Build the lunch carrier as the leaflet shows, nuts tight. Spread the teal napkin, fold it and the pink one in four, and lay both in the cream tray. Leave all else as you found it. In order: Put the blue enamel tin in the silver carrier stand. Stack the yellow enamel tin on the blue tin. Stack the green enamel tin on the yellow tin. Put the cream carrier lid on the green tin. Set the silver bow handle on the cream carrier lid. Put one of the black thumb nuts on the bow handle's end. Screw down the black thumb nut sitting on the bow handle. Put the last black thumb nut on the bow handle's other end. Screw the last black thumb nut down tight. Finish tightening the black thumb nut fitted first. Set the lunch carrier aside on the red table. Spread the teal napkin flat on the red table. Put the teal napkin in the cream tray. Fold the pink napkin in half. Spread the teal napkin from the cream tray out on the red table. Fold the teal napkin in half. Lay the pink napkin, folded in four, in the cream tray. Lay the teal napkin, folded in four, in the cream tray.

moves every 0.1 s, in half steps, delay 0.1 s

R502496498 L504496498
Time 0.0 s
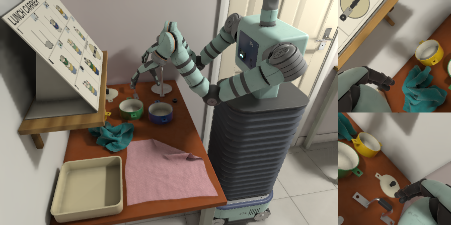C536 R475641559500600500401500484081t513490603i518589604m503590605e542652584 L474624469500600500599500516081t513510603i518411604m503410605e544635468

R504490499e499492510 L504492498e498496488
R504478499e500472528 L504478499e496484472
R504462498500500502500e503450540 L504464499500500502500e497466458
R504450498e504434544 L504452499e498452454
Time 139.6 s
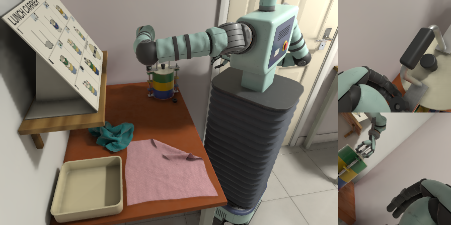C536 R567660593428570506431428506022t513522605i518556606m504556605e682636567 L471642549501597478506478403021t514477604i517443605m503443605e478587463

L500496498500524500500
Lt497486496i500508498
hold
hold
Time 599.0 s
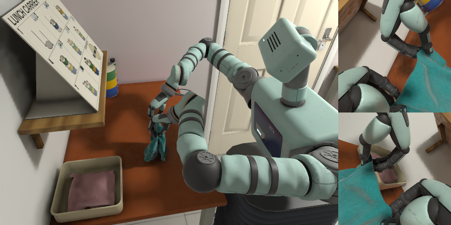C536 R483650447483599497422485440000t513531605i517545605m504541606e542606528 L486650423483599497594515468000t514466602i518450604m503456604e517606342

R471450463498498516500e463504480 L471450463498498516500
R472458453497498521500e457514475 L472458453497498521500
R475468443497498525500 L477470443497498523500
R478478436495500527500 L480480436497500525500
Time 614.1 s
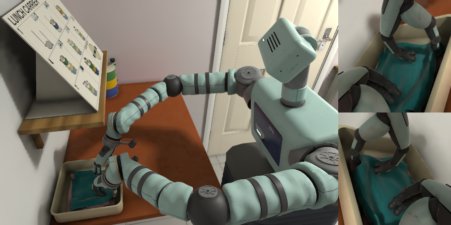C536 R440680402509600502423509436031t513518604i518561605m504561605e502626472 L445680379510600502596491472030t513482604i518440605m503440605e519615325

R506470501499500504500 L508470499499500504500
R508460501499500506500 L508460499499500506500e503472494
R510452503499500508500 L510452501499500508500
R517442504498500516500 L518444500498500514500
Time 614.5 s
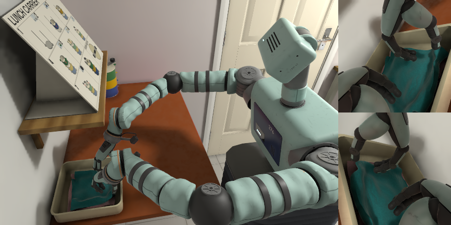C536 R441674403506600501423505436031t513518604i518561605m504561605e502624475 L446674379506600501596495472030t513482604i518440605m503440605e520611323

R523436507495500523500 L526438499497500523500
R536436512495500527500 L538436501496500529500
R544442515495500527500 L547440502494500529500
R540456513495500523500 L542454501495500521500
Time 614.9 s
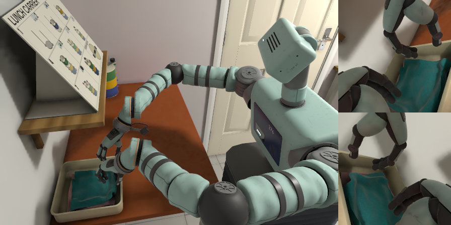C536 R446660405488599498424489436031t513518604i518561605m504561605e504618484 L452661379488599498595511472030t513482604i518440605m503440605e523601317

R530470510498500514500 L533472502498500512500
R517486504499500506500 L516486502499500506500
L504494499500500502500
hold
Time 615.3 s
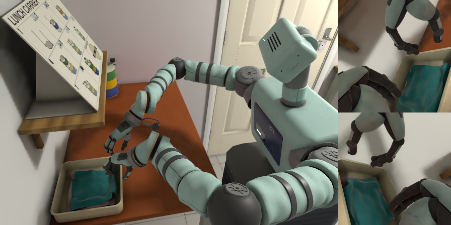C536 R451655406478598496425481437031t513518604i518561605m504561605e507616492 L457655379478598496594519471030t513482604i518440605m503440605e526597312

R502496500
R504494501t500497500i500503500m500503500 L508496499t500503500i500497500m500497500
R518494512t500492500i500508500m500508500 L522496495t500509500i500491500m500491500
R533494524502500498500t500487500i500514500m500513500e511486525 L537494491500500498500t500514500i500486500m500486500
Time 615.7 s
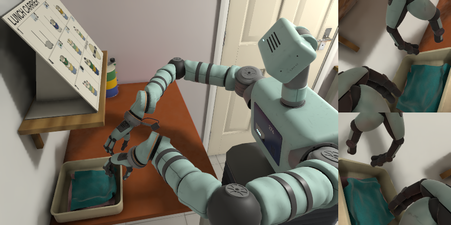C536 R452655407478598496425481437033t513517604i518562605m504562605e507616492 L457655379479598496594519472032t513483604i518438605m503439605e526597312

R549492540501500494500t500488500i500512500m500512500 L557492485499500494500t500513500i500487500m500487500
R563490550501500494500 L574490480501502494500
R570490556501502494500 L584490479501502494500e530480464
R572490557501502492500t500498500 L586490479501500492500e530476468
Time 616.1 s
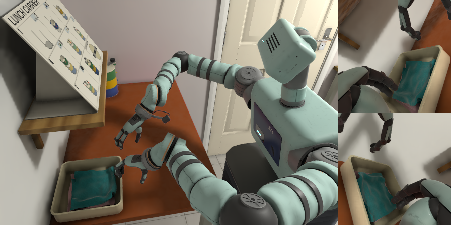C536 R463654416481598497424483437058t513504605i518575605m504575605e512612501 L470654375481598497594517471059t513496605i518425605m503425605e530594306

R572490559501500492500 L586490479501500492500
R570492558503500492500 L584492477501502492500
R568490556503500492500 L582490479501502492500
R565490552501500492500 L578490480501500492500
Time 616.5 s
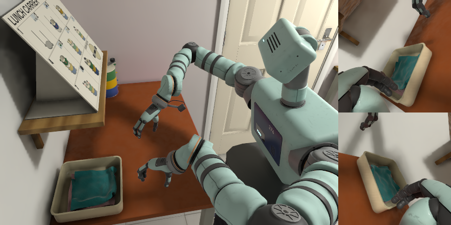C536 R478652429486599498423488437060t513503604i518575605m504575605e523607514 L489653371486599498595513470061t513497604i518424605m503424605e538590298

R551492540501502494500 L560492484499500494500
R536494526501502496500 L539494491
R518496512501500496500 L520496495499500496500
R504498503
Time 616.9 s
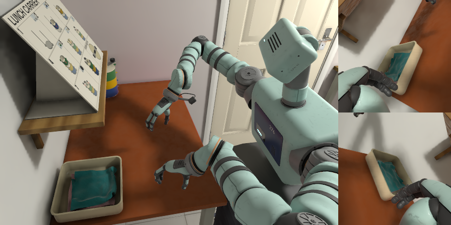C536 R487651437489599498422491438060t513503604i518575605m504575605e534603522 L500652368489599498595510470061t513497604i518424605m503424605e544588293

hold
hold
hold
hold
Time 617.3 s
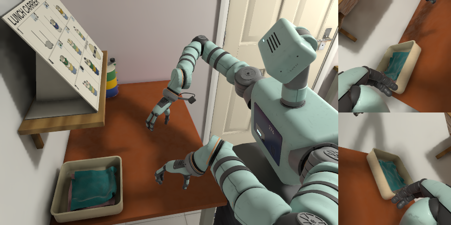C536 R487652437490600499422492438060t513503604i518575605m504575605e534602522 L500652368490600498595508470061t513497604i518424605m503424605e544587293

hold
L502498500
hold
hold
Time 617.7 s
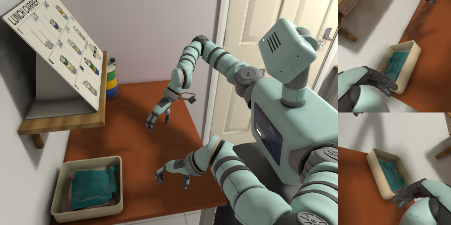C536 R487652437490600499422492438060t513503604i518575605m504575605e534602522 L500652368491600498595508470061t513497604i518424605m503424605e544587293

hold
hold
hold
hold
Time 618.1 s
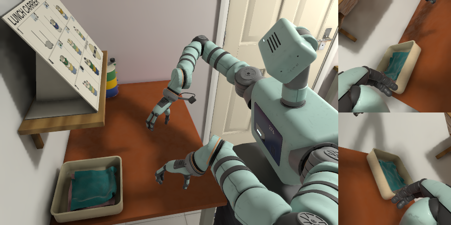C536 R487652437490600499422492438060t513503604i518575605m504575605e534602522 L500652368491600498595508470061t513497604i518424605m503424605e544587293

done
